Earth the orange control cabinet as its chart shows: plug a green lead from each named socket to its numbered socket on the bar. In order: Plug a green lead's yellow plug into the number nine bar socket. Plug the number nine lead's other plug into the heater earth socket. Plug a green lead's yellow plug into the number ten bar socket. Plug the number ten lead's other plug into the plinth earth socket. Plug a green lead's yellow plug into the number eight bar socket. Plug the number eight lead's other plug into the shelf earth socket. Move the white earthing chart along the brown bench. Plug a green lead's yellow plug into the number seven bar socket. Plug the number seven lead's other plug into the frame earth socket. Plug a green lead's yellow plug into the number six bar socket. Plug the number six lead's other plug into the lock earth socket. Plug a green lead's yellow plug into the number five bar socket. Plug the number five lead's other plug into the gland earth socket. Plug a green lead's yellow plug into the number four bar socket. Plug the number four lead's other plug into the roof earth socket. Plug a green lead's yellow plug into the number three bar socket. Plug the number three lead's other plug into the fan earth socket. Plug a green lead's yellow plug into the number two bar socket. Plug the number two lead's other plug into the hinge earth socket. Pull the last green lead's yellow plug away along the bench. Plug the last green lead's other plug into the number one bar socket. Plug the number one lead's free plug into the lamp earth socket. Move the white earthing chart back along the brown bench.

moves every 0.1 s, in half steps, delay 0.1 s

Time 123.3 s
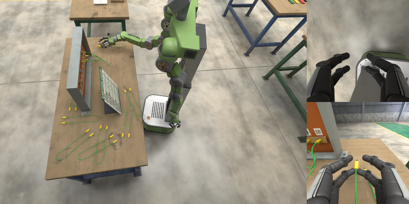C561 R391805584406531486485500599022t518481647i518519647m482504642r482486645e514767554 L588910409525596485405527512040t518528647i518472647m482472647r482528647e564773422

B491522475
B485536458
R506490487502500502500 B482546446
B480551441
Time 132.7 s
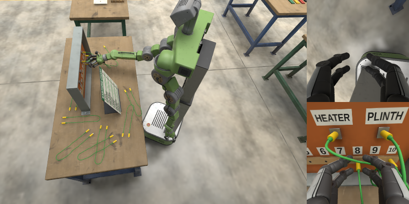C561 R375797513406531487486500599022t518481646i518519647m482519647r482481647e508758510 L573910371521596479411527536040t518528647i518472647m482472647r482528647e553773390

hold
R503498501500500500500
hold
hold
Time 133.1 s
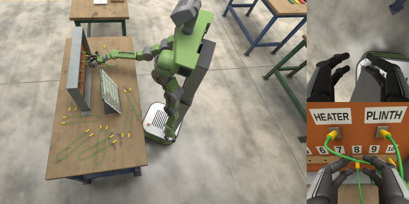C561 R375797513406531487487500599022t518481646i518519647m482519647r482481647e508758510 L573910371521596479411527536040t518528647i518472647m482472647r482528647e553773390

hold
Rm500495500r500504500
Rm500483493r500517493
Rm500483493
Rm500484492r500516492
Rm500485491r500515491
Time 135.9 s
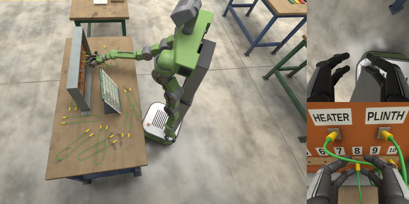C561 R374796513406532487486500599032t518476647i518524647m482524647r482475647e507757510 L573910371521596479411527536040t518528647i518472647m482472647r482528647e553773390

R512496502m500511501r500499500
R528492506m500505500r500504499
R542488507m500502499r500504499
R552486507m500500499
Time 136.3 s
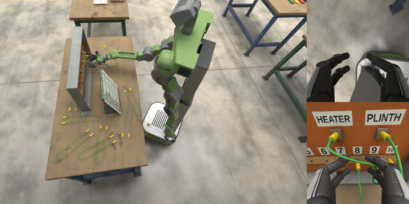C561 R380795513406532487486500599034t518475646i518525647m482532647r482474647e513761510 L573910371521596479411527536040t518528647i518472647m482472647r482528647e553773390

R552484507m500498499
R542486507m500497500r500501500
R528490506m500497500
R514494503m500496500
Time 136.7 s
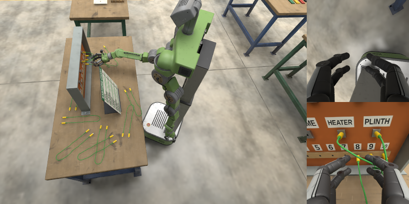C561 R387793515406531487487500599034t518475646i518525647m482529647r482475647e522766509 L574910371521596479411527536040t518528647i518472647m482472647r482528647e553773390

Rm500497500
Rm500497500
hold
Ri500499500r500501500
R494502500t500505500i500495500m500494500r500505500
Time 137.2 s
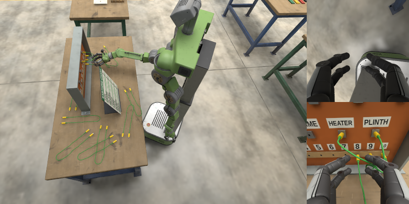C561 R388793515406531487487500599034t518475646i518525647m482525647r482475647e522766509 L573910371521596479411527536040t518528647i518472647m482472647r482528647e553773390

R482506499r500505500
R472510496t500505500i500495500m500495500r500505500
R466516497t500504499i500493498m500493498r500507498
R464514497t500511496i500483494m500483494r500517494
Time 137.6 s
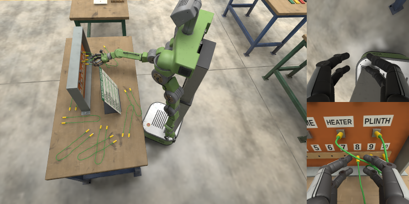C561 R383794514406531487486500599023t518481646i518520647m482520647r482480647e516763510 L574910371521596479411527536040t518528647i518472647m482472647r482528647e553773390

R466512497501500502500t500500501i500500501m500501500r500499500
R472508496t500497502i500505502r500495502
R481504497
R491500499t500498500m500505501
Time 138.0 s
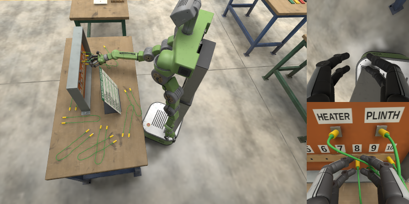C561 R376797513406530487486500599018t518482647i518517646m482517646r482483646e509759510 L573910371521596479411527536040t518528647i518472647m482472647r482528647e553773390

Rm500503501
hold
hold
Rm500491500r500510499
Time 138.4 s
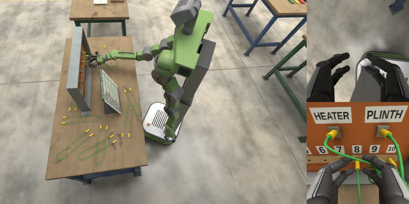C561 R375797513406531487486499599021t518481646i518519647m482520647r482482646e508758510 L573910371521596479411527536040t518528647i518472647m482472647r482528647e553773390

Rm500483494r500517493
Rm500483493r500517493
Rm500484492r500516492
Rm500484492r500516492
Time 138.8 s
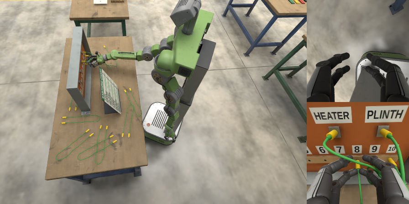C561 R375797513406531487486499599021t518481646i518519647m482509644r482492644e508758510 L573910371521596479411527536040t518528647i518472647m482472647r482528647e553773390

R503498501
hold
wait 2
R492496497
R482492494
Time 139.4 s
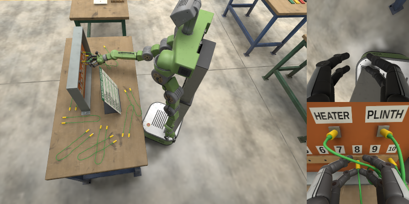C561 R375798513406531487486500599021t518481646i518519647m482509644r482492643e507758510 L573910371521596479411527536040t518528647i518472647m482472647r482528647e553773390

R476490495
R474488495
R472486494499500503500
R472484494
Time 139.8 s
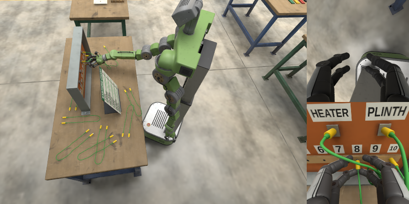C561 R374798513406532487486500599021t518481646i518519647m482510643r482491642e504755511 L574910371520596479411527536040t518528647i518472647m482472647r482528647e553773390

R479482496
R490480498
R497482497
R499484498
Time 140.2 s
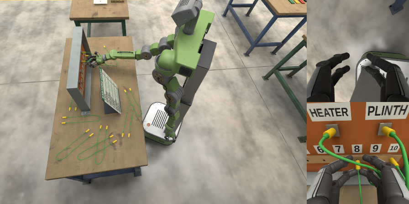C561 R374798513406532487486500599021t518481646i518519647m482510643r482492643e506756510 L574910371521596479411527536040t518528647i518472647m482472647r482528647e553773390

R498486496
R497486497
hold
hold
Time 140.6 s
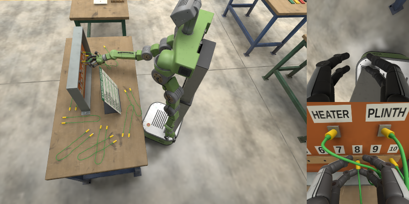C561 R374797513406532487486500599021t518481646i518519647m482509643r482492643e507757510 L574910371521596479411527536040t518528647i518472647m482472647r482528647e553773390

hold
Rt500497500i500503500m500514504r500485504
R494492496t500494500i500506500m500520504r500478504
R497492497m500523504r500476504
R511496500m500511501r500489501
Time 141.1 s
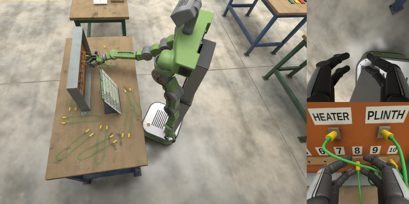C561 R373796513406531487486500599029t518477646i518522647m482522647r482477647e506757510 L574910371521596479411527536040t518528647i518472647m482472647r482528647e553773390

R528492504r500501500
R544490506
R553486508m500499500
R553484508
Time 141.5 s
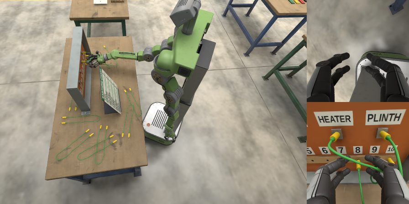C561 R380795513406531487486500599033t518475646i518525647m482528647r482474647e515763510 L573910371521596479411527536040t518528647i518472647m482472647r482528647e553773390

R542486507m500498500
R528492504m500497500
R514494503
hold
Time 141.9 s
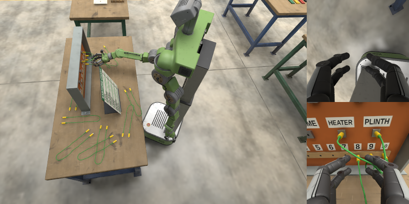C561 R387793514406531487486500599033t518475646i518525647m482526647r482475647e522766509 L574910371521596479411527536040t518528647i518472647m482472647r482528647e553773390

hold
hold
R488504498t500502500i500497500m500497500r500504500
R477508497t500504500i500495500m500494500r500506500
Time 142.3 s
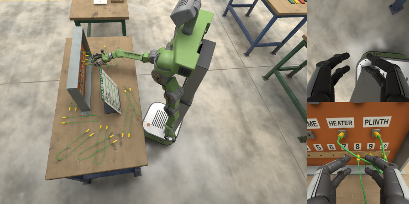C561 R387793514406531487486500599032t518476646i518524647m482525647r482475647e521765510 L573910371521596479411527536040t518528647i518472647m482472647r482528647e553773390

R469512498t500504500i500495500
R464514497i500496499m500495499r500505499
R464512497t500511496i500483494m500483493r500517493
R471510497t500502500i500496499m500496499r500504499
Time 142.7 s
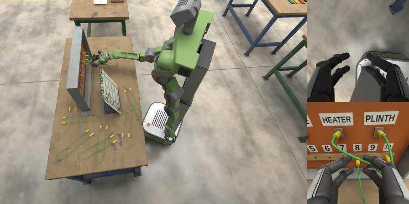C561 R379796514406530487486500599018t518482645i518516645m482515645r482485645e513761510 L573910371521596479411527536040t518528647i518472647m482472647r482528647e553773390

R480506498t500508497i500489496m500489496r500511496
R486502497t500496502i500508503m500509503r500492503
R493498499t500496502m500508503r500492503
Rm500510503r500490503
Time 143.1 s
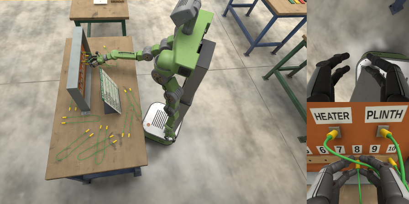C561 R375797513406531487486500599016t518483646i518515646m482515645r482485645e508758510 L573910371521596479411527536040t518528647i518472647m482472647r482528647e553773390

Rm500504501r500496501
hold
Rm500499500r500501500
Rm500484494r500516494
Rm500483493r500517493
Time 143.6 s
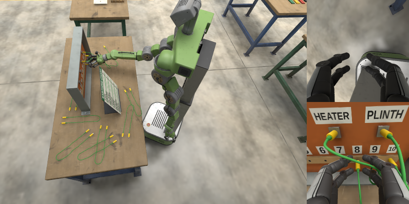C561 R375797513406531487486500599021t518481647i518519646m482515645r482485645e508758510 L573910371521596479411527536040t518528647i518472647m482472647r482528647e553773390

Rm500484493r500516493
Rm500485492r500516492
hold
hold
Rm500485492
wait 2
R492496497
R482494494
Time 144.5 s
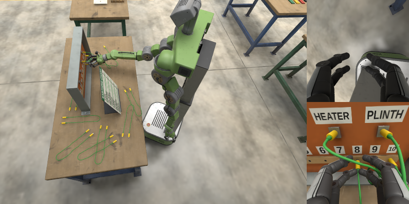C561 R375797513406531487486500599021t518481647i518519646m482509643r482491643e507758510 L573910371521596479411527536040t518528647i518472647m482472647r482528647e553773390

R478490494
R474490494
R472490494
hold
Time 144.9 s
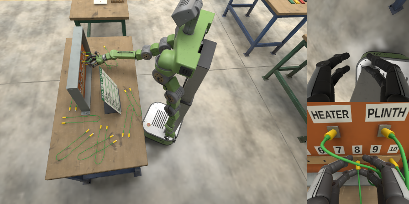C561 R374798513406532487486500599021t518481647i518519646m482510642r482491641e504754511 L574910371520596479411527536040t518528647i518472647m482472647r482528647e553773390

R481484497
R490484498
R497484497
R501486497
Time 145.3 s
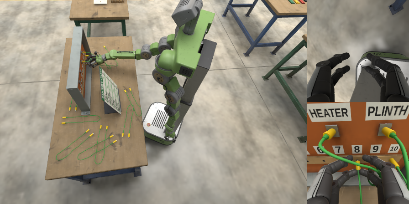C561 R374798513406532487486500599021t518481647i518519646m482510642r482491641e505756510 L574910371521596479411527536040t518528647i518472647m482472647r482528647e553773390

R501486497
hold
hold
hold
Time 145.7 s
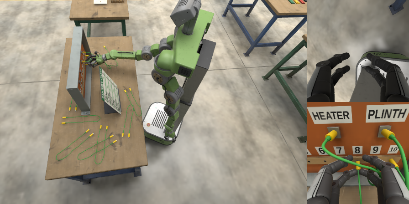C561 R374797513406532487486500599021t518481647i518519646m482510642r482492642e506757510 L573910371521596479411527536040t518528647i518472647m482472647r482528647e553773390

Rm500489496r500511496
R495494498t500494500i500506500m500517505r500481505
Rm500521505r500477505
R499494498m500524505r500474505
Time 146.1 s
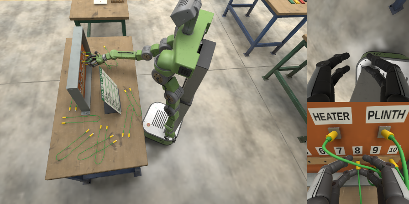C561 R374796513406531487486500599027t518478647i518522646m482515645r482485645e506756510 L574910371521596479411527536040t518528647i518472647m482472647r482528647e553773390

R511498500m500509501r500492501
R528494504r500502500
R544490508r500506499
R553486508m500498500
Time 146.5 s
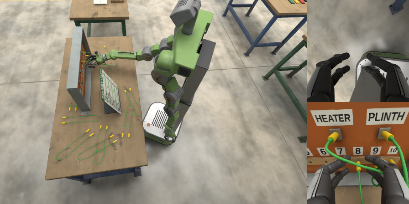C561 R377796513406531487486500599033t518475647i518525646m482529647r482471647e512761510 L573910371521596479411527536040t518528647i518472647m482472647r482528647e553773390

R552484507m500498500
R542486507m500498500
R528490504m500497500
R514496503
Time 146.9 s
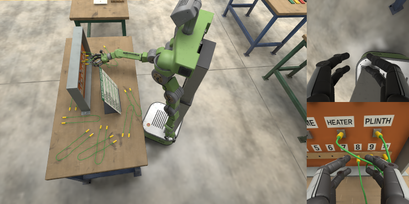C561 R387793514406531487486500599033t518475647i518525646m482527647r482474647e521765509 L574910371521596479411527536040t518528647i518472647m482472647r482528647e553773390

hold
hold
R502498499
R500498500t500503500i500497500m500496500r500503500
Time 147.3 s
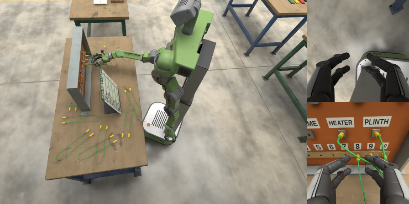C561 R387793515406531487486500599033t518475647i518525646m482525647r482474647e522766509 L573910371521596479411527536040t518528647i518472647m482472647r482528647e553773390

R490502497t500505500i500495500m500494500r500505500
R478506498t500505500r500505500
R469510498t500501500i500499500m500497499r500502500
R464512497t500507498i500491498m500490497r500509498
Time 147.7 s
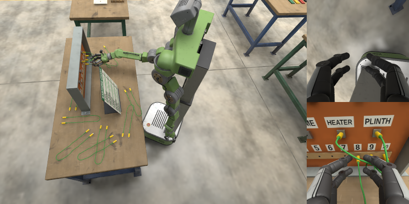C561 R382795514406531487486500599024t518480647i518520646m482519646r482479646e517763510 L573910371521596479411527536040t518528647i518472647m482472647r482528647e553773390

R464512497t500501500i500498500m500499500r500502500
R469508498
R480506498m500504501
R486502497
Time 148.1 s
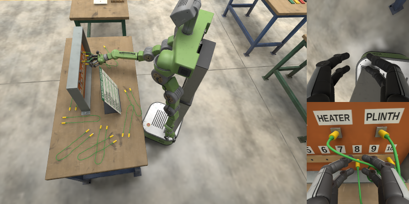C561 R376797513406531487486500599020t518482647i518518646m482518647r482482646e509759510 L573910371521596479411527536040t518528647i518472647m482472647r482528647e553773390

Ri500501500
hold
hold
hold
Rm500485495r500515495
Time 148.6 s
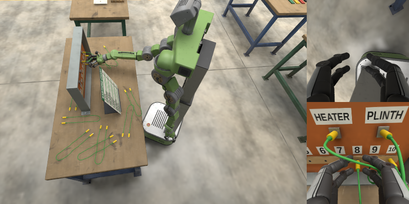C561 R375797513406531487486500599021t518481647i518519646m482519647r482481646e508758510 L573910371521596479411527536040t518528647i518472647m482472647r482528647e553773390

Rm500483493r500517493
Rm500484493r500516493
Rm500484492r500516492
hold
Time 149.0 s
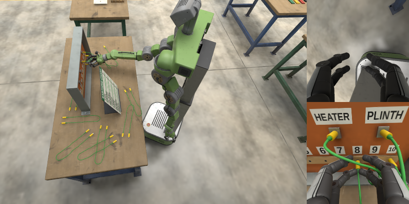C561 R375797513406531487486500599021t518481647i518519646m482508643r482491643e508758510 L573910371521596479411527536040t518528647i518472647m482472647r482528647e553773390

Rm500485492
hold
Rr500516491
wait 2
R502496499
R504494498
R504494498
R502496499
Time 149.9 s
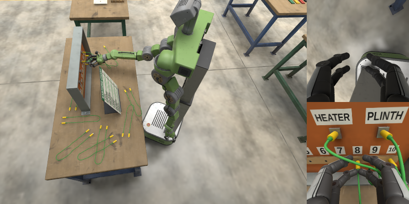C561 R375796513406531487486500599021t518481647i518519646m482507642r482494642e508758510 L573910371521596479411527536040t518528647i518472647m482472647r482528647e553773390

hold
hold
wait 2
R500496500
hold
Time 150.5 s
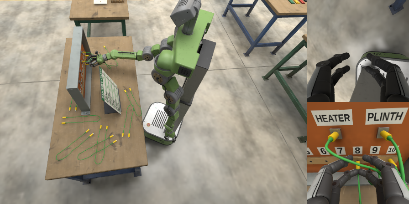C561 R375796513406531487486500599021t518481647i518519646m482507642r482494642e508758510 L573910371521596479411527536040t518528647i518472647m482472647r482528647e553773390

hold
R488494498
R479492496
R481492495
R483490496
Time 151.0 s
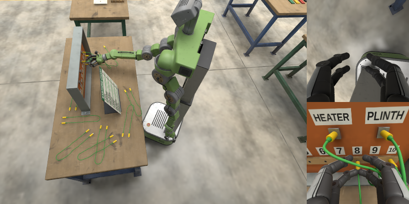C561 R374796513406532487486500599021t518481647i518519646m482507641r482493641e506756510 L574910371520596479411527536040t518528647i518472647m482472647r482528647e553773390

hold
hold
R482488492
R479486491
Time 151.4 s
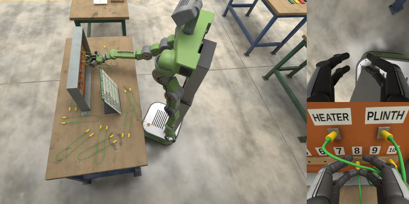C561 R374797513406532487486500599021t518481647i518519646m482507641r482494640e506756510 L574910371520596479411527536040t518528647i518472647m482472647r482528647e553773390

R479486491
hold
hold
R476488490
R474486489500500504500
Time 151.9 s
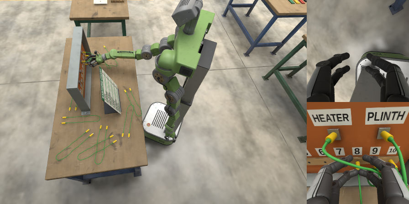C561 R374796513406533487486500599021t518481647i518519646m482508640r482494640e505755510 L574910371520596479411527536040t518528647i518472647m482472647r482528647e553773390

hold
R474486489
hold
hold
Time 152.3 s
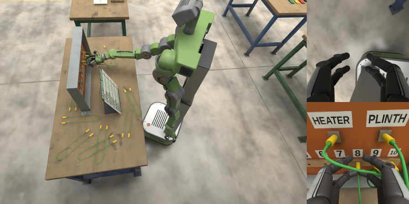C561 R373795512406533487487500599021t518481647i518519646m482507640r482493640e503753510 L574910371520596479411527536040t518528647i518472647m482472647r482528647e553773390

R490498496
R499500498
R502504499
R504504498
